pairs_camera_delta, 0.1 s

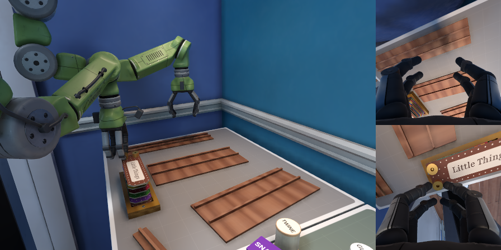R -213 88 700, 5 95 31, 9 31 -95, 21, tips 18 -19 147, 18 18 146, -18 11 144, -18 -11 143. L -15 -51 949, 6 95 31, 100 -5 -4, 67, tips 18 42 147, 18 -42 146, -18 -42 147, -18 42 147. Base. Camera 386, -5 -95 -31

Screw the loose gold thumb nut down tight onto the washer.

R: position x=+4 y=+2 z=-8 rotation rx=-1.6 ry=-27.0 rz=-9.0 grip=+1 thumb thumb_x=+0 thumb_y=+0 thumb_z=+0 index index_x=+0 index_y=+0 index_z=+0 middle middle_x=+0 middle_y=+7 middle_z=+3 ring ring_x=+0 ring_y=-7 ring_z=+3 | L: position x=+0 y=+0 z=+0 grip=+1 thumb thumb_x=+0 thumb_y=+0 thumb_z=+0 index index_x=+0 index_y=+0 index_z=+0 middle middle_x=+0 middle_y=+0 middle_z=+0 ring ring_x=+0 ring_y=+0 ring_z=-1 | base forward=+0 left=+0 turn_left=+0.0
